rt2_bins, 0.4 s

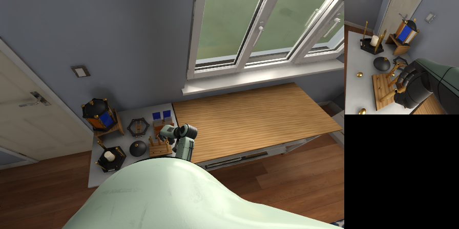R 483 -50 942, 0 1 -100, 74 68 1, 30, tips 20 31 149, 31 81 150, 8 81 150, -13 48 79. Base. Camera 101 -13 1787, 56 -10 -82, -18 -98 0

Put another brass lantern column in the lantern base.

0 128 128 125 128 128 128 188 128 128 128 128 128 128 128 128 128 128 128 128 128 128 128
